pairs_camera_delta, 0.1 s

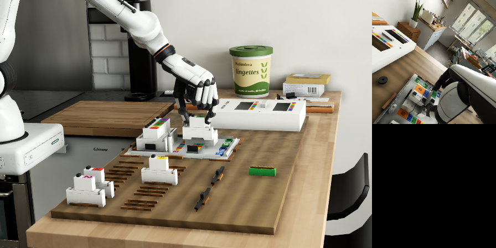R 33 -18 1786, 4 97 26, 97 2 -26, 23, tips 22 36 176, 22 96 178, 9 64 89, -14 61 79, -31 59 72. Base. Camera 544, -4 -97 -25

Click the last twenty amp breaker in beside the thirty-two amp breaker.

position x=+0 y=+17 z=+6 rotation rx=+0.0 ry=+0.2 rz=+0.0 grip=-15 thumb thumb_x=+2 thumb_y=+21 thumb_z=-6 index index_x=+3 index_y=-22 index_z=-6 middle middle_x=+0 middle_y=-1 middle_z=+1 ring ring_x=+0 ring_y=+0 ring_z=+0 little little_x=+1 little_y=+0 little_z=+0 | base forward=+0 left=+0 turn_left=+0.0
